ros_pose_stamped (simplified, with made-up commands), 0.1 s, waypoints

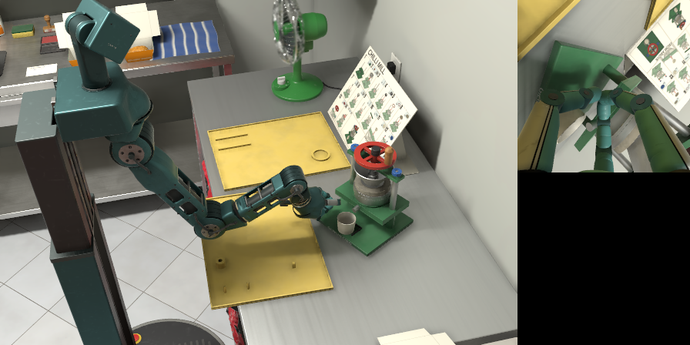R 621 48 72, 74 41 -53, 47 26 85, 0, tips 0 -12 148, 1 0 148, -10 6 148. Base. Camera 179 -1266 1356, 13 75 -64, 98 -20 -4
pose: {position: {x: 0.6208, y: 0.0481, z: 0.0720}, orientation: {x: 0.443, y: 0.755, z: 0.417, w: 0.244}}
gripper: {position: 0.0000}
thumb: {thumb_x: 0.0000, thumb_y: -0.0118, thumb_z: 0.1482}
index: {index_x: 0.0008, index_y: 0.0005, index_z: 0.1477}
middle: {middle_x: -0.0098, middle_y: 0.0056, middle_z: 0.1482}
base: {forward: 0.0000, left: 0.0000, turn_left: 0.000}

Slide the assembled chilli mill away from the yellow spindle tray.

pose: {position: {x: 0.6217, y: 0.0486, z: 0.0719}, orientation: {x: 0.443, y: 0.755, z: 0.417, w: 0.244}}
gripper: {position: 0.0092}
thumb: {thumb_x: 0.0000, thumb_y: -0.0178, thumb_z: 0.1509}
index: {index_x: 0.0046, index_y: 0.0023, index_z: 0.1505}
middle: {middle_x: -0.0141, middle_y: 0.0082, middle_z: 0.1507}
base: {forward: 0.0000, left: 0.0000, turn_left: 0.001}
